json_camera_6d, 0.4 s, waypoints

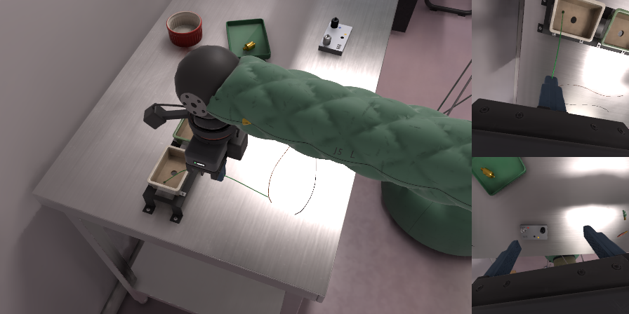R 206 -482 949, 3 56 83, 18 -82 55, 110. L -29 25 681, 1 56 83, 35 -78 52, 0. Camera 720, -2 -56 -83
{"right": {"position": [0.206, -0.482, 0.949], "rotation": [-0.984, -0.132, 0.120, 0.176, -0.818, 0.548], "gripper": 0.110}, "left": {"position": [-0.029, 0.025, 0.681], "rotation": [-0.938, -0.283, 0.198, 0.346, -0.780, 0.522], "gripper": 0.000}}

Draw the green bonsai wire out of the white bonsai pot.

{"right": {"position": [0.205, -0.482, 0.949], "rotation": [-0.984, -0.132, 0.119, 0.176, -0.818, 0.548], "gripper": 0.110}, "left": {"position": [-0.014, 0.010, 0.648], "rotation": [-0.915, -0.403, 0.000, 0.346, -0.785, 0.514], "gripper": 0.000}}
